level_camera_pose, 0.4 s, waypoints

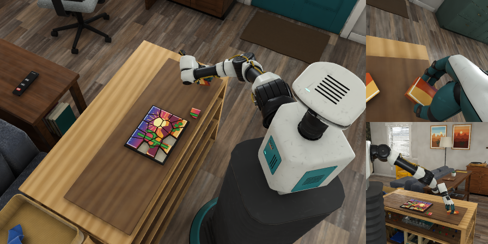R 133 1358 1137, 2 100 2, 90 -2 44, 42, tips 15 16 124, 24 74 125, 6 73 125, -10 41 58, -21 40 53. Base. Camera 1428, 1 84 54, 100 -2 0
R533839534502600502590498544042t500500500i500500500m500500500r500500500l500500500 B500500500

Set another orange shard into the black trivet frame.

R525837517502600503567496574027t501512498i499494499m500493498r499501498l500501498
